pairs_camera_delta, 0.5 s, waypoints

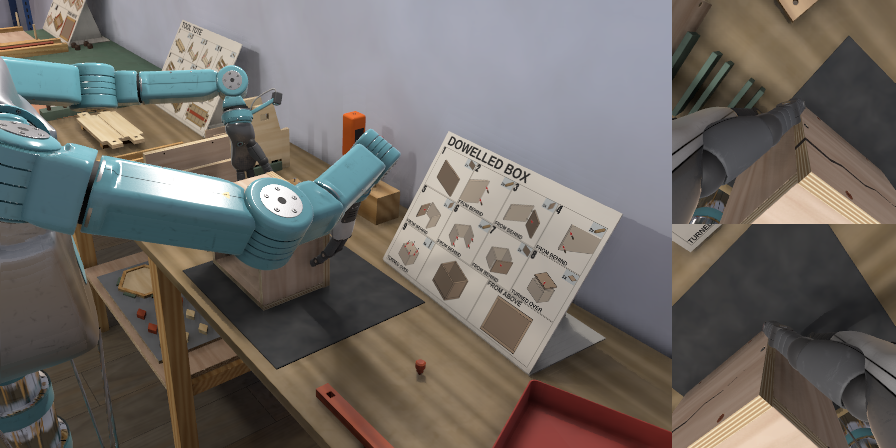R -45 -11 1235, -67 -1 75, 13 98 13, 23, tips 69 88 86, 31 122 115, 5 130 122. L -156 -85 1369, 42 72 -55, 30 -69 -66, 23, tips 68 -87 87, 31 -122 114, 6 -130 121. Base. Camera 739, 1 -88 -48

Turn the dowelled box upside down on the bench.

R: position x=-15 y=-10 z=+18 rotation rx=-0.5 ry=+0.0 rz=+0.0 grip=-1 thumb thumb_x=+0 thumb_y=+0 thumb_z=+0 index index_x=+0 index_y=-1 index_z=+0 middle middle_x=+0 middle_y=+0 middle_z=+0 | L: position x=+16 y=+11 z=-20 rotation rx=-0.5 ry=-0.2 rz=+0.5 thumb thumb_x=-1 thumb_y=+0 thumb_z=+0 index index_x=+0 index_y=+1 index_z=+0 middle middle_x=+0 middle_y=+0 middle_z=+0
